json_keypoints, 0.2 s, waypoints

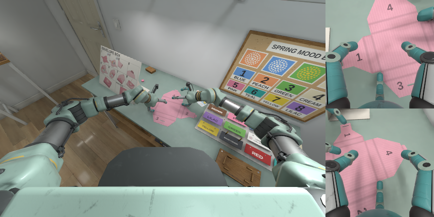R 639 -123 59, 52 60 -60, 46 -80 -40, 104, tips 0 -60 147, 52 30 147, -52 30 147. L 596 38 49, 48 -35 -81, -20 -94 29, 105, tips 0 60 147, 52 -30 146, -53 -30 146. Base. Head 0 52. Camera 101 -1 622, 61 0 -79, 0 -100 0
{"right": {"points": [575.7, -195.3, 131.5, 610.1, -73.7, 83.8, 666.9, -172.3, 34.5], "thumb": [0.0, -60.1, 146.9], "index": [52.0, 29.8, 147.1], "middle": [-51.8, 30.2, 146.8]}, "left": {"points": [539.2, 79.4, 146.0, 584.1, -20.9, 67.0, 608.7, 96.8, 31.1], "thumb": [0.0, 60.3, 146.6], "index": [52.5, -30.4, 146.2], "middle": [-53.3, -30.0, 146.3]}, "base": [0.0, 0.0, 0.000], "head": [0.000, 0.907]}

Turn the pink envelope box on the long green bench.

{"right": {"points": [577.0, -173.4, 131.8, 605.9, -50.2, 84.3, 667.1, -146.6, 34.6], "index": [52.3, 29.9, 147.1], "middle": [-52.6, 30.1, 146.8]}, "left": {"points": [504.1, 95.6, 143.6, 542.9, -10.4, 67.2, 575.8, 108.4, 28.4], "thumb": [0.0, 59.7, 147.3], "index": [52.8, -30.6, 146.2], "middle": [-58.3, -32.0, 146.1]}, "head": [-0.002, 0.906]}
